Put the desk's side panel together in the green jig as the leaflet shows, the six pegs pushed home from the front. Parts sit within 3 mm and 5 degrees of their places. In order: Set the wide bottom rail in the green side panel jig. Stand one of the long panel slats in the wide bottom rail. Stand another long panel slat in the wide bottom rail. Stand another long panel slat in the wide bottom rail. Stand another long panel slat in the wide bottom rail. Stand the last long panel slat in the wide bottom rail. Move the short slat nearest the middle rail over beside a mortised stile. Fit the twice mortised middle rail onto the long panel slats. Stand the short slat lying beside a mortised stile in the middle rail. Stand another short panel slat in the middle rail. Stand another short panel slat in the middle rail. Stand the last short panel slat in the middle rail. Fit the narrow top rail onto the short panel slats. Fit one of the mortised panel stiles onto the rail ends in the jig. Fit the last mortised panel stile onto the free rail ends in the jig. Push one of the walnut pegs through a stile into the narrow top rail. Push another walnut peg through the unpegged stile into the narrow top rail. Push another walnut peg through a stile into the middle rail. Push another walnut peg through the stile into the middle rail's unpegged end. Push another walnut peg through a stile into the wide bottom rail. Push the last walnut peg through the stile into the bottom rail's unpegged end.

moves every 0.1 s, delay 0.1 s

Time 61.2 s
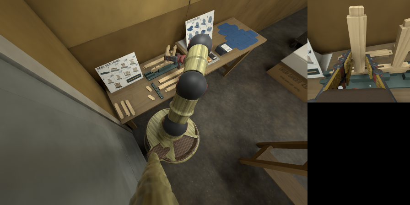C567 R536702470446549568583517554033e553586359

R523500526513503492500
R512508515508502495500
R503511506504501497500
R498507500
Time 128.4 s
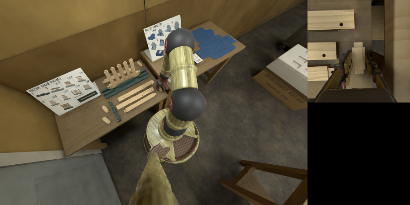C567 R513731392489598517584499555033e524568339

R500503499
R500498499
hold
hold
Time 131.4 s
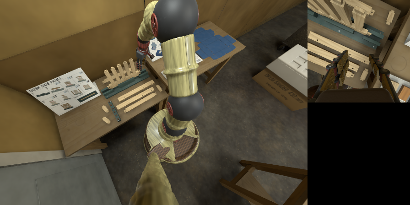C567 R473668408484598510551499586055e512538321

R445472527500480500500
R443481530500480500500
R441492531500481499500
R441501532500481499500
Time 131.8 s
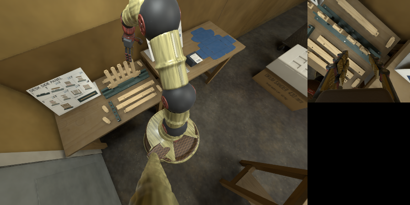C567 R448654420483598504522499598055e502542331

R442511532501481498500
R445520531502481498500
R450532526502481498500
R455543521502481498500
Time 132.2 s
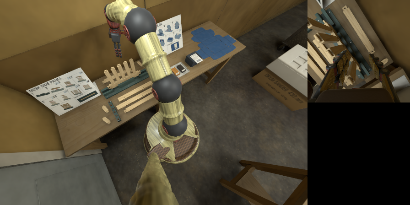C567 R425657433486599500495499600055e487559346

R465553514502482497500
R474560508502483496500
R484565502502485497500
R491567498502487497500
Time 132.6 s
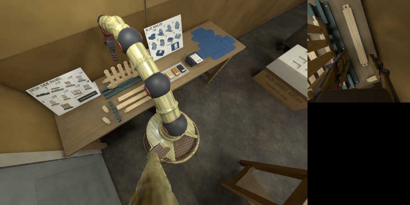C567 R410678439492600498469500595055e474580357

R495565496503488497500
R495562496503488496500
R497553496502491497500
R499544497501494498500
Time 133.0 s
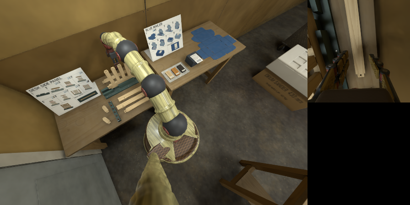C567 R406702438497600499454500589055e467596360

R500530499501497499500
R501519499501498500500
R501509499
hold
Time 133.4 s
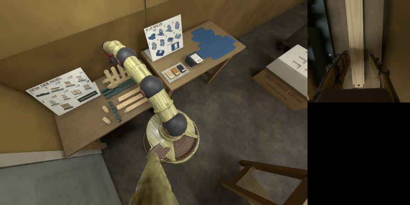C567 R405719438501600500447501585055e464606362

hold
hold
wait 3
R502497499
hold
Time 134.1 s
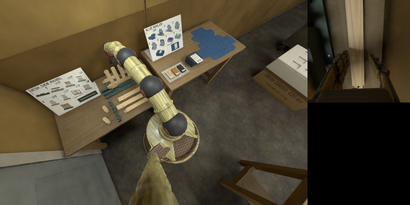C567 R405720438500600500447500585055e464606362

R502498499
R502499499
hold
R502499499
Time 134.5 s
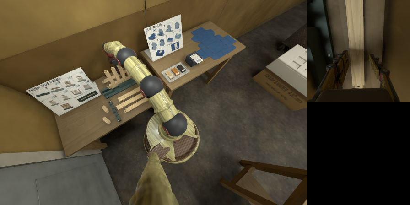C567 R405720438500600500447500585055e464606362

R502506497
R503515495
R503523495
R502525497
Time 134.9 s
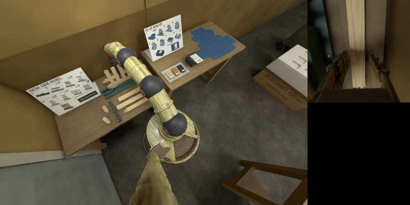C567 R406722437500600500447500585055e464607362

R502520498
R501513499
R501503500500500501500
hold
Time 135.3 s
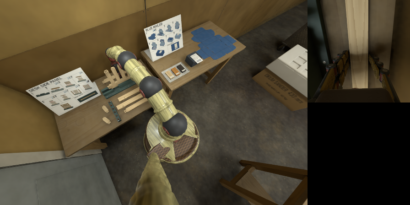C567 R406732436501600500447500585055e463612363

hold
R501498499500500500481
R501499499
hold
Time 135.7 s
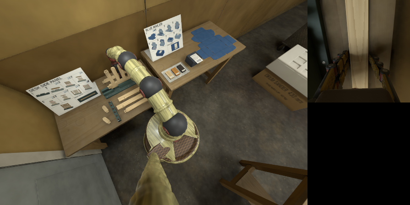C567 R406733436500600500447500585055e463613363

hold
hold
hold
hold
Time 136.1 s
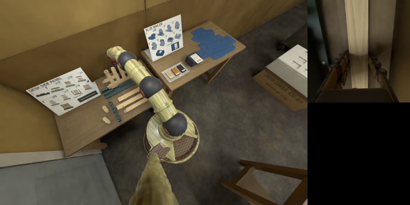C567 R406733436500600500447500585046e463613363

hold
hold
hold
R501486499
R501473498
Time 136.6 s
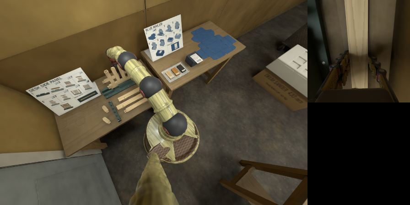C567 R406733436500600500447500585045e463613363

R500454496501501501500
R501442491501502501500
R499433487501503501500
R499431484500504501500
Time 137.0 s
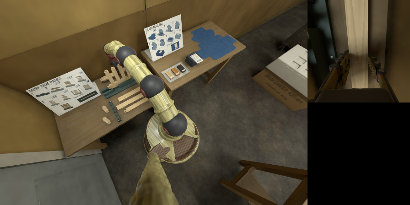C567 R406718434499600501448498585045e465599359

R499431483500504501500
R500430484501504501500
R500430483501504501500
R499429483501504501500
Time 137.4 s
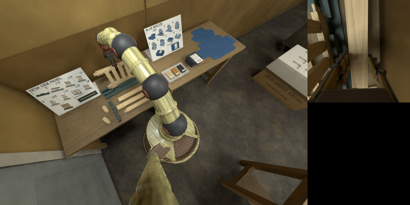C567 R406690428498600503453496588045e469579351

R499430482501504502500
R500430481501505502500
R503432478503510504500
R505435476505515507500
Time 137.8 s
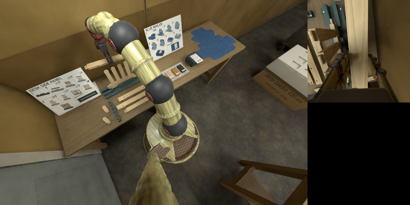C567 R405663421495600506458492591045e475562340

R509447472506523512500
R513462470507529516500
R515483473506531518500
R515497477505531520500
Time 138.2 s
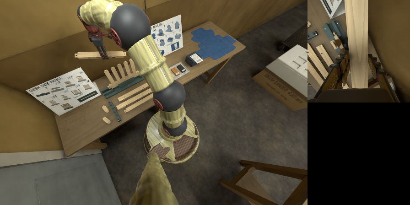C567 R407643411486598516484482597045e488544323

R514508481503531521500
R513510483502530522500
R512509485500529524500
R511507488499528525500
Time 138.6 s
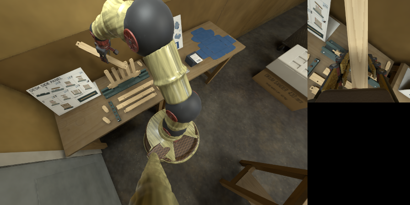C567 R413644402468588535540479589045e499536309

R510506491498527526500
R509505493497525526500
R507504497497522525500e504501495
R505502498497519523500e500501499
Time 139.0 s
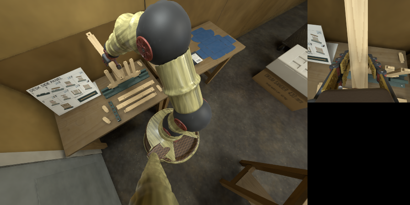C567 R416647398454574549575503566045e506535302

R504501499496518524500e499502501
R504501500495519527500e498505503
R504500502495520530500e495508505
R504499503495520531500
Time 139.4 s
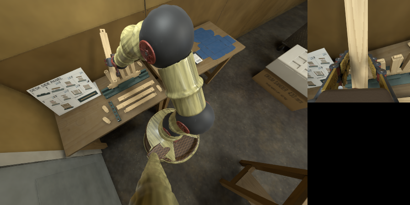C567 R417649398446559560584535541045e507536301

R504499504495519532500
R504499504496517533500
R504499504497516534500
R504499504497515535500
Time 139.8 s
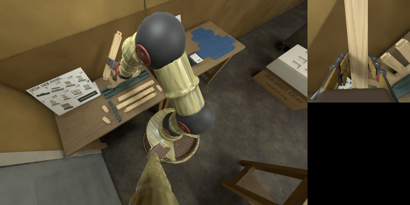C567 R418649400442538572566573515045e503540304

R504500504497513535500
R504502504498509534500
R504506504499506530500
R503514503499504523500
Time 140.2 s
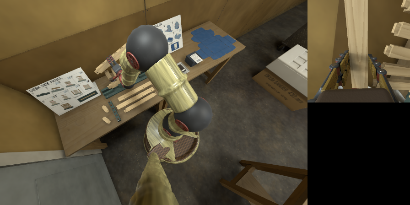C567 R420650402444513582525597502045e495549310

R502518502499502516500
R502517500500500508500
R502511499
R502503499
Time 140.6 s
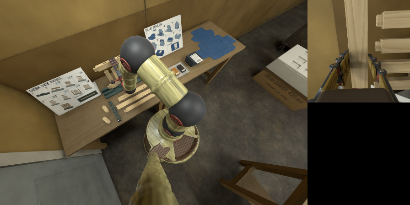C567 R420657402445500584500600500045e488560317

hold
hold
hold
hold
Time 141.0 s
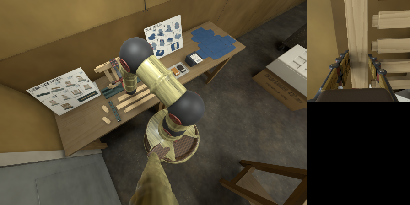C567 R420658402445500584500600500045e487561318

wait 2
R502500500
R503502501
R503504501
R503503501
R502503501
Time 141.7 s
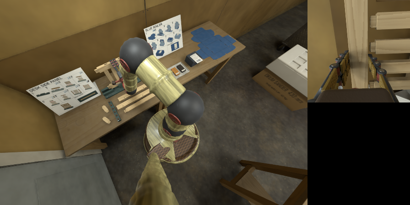C567 R421660403445500584500600500045e487562318

R502503501
R502503500
R502504500
R502505500499501502500
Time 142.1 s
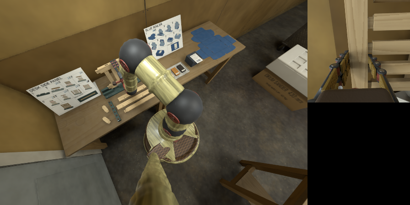C567 R421661403445500584501600501045e486564320

R502507500
R502508499
R502508499
R502497500500500500500
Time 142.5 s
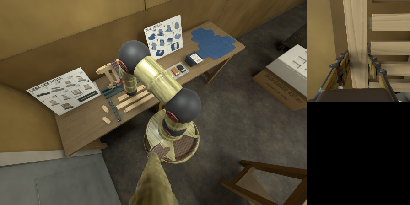C567 R421663404446498584502600504046e484566321

hold
hold
hold
hold
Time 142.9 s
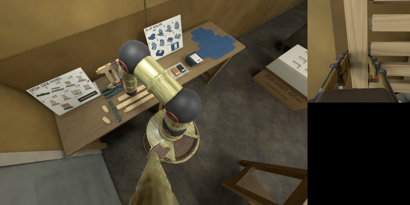C567 R421663403446498584503600504045e485566320

hold
R502494500498500501500
R502490499497500502500
R502487499497500503500
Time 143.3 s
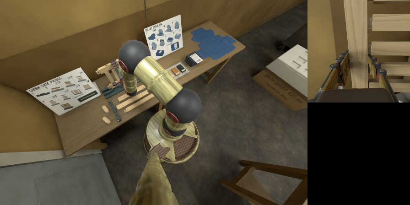C567 R421662403446499584503600503045e485565320

R502488499498499502500
R501491500
hold
hold
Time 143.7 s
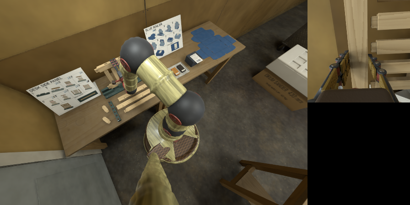C567 R421658403445501583500600499045e488561318

hold
hold
hold
R502500500
R501502500
